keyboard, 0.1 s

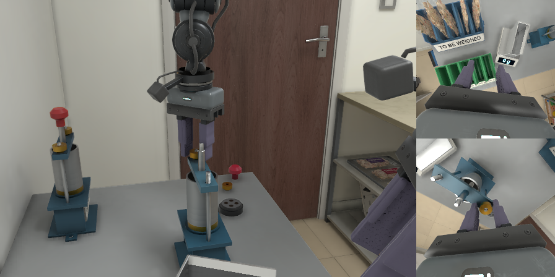R -24 286 702, 0 100 0, -85 0 52, 33. L 141 212 280, -44 89 10, 22 0 98, 50. Camera 496, 0 35 94, 100 1 0

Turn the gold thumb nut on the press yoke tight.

R> e11 x14
